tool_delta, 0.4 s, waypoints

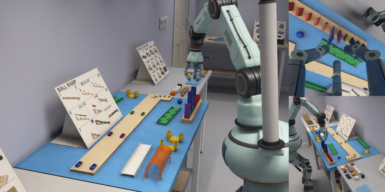R 282 472 1853, 0 100 -1, -30 -2 -95, 34, tips 0 -25 147, 21 13 147, -21 13 147. Base. Camera 679, 0 30 95, 100 -2 0

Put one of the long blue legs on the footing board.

R502480504502500500501t500500500i500500500m500500500 B500500500
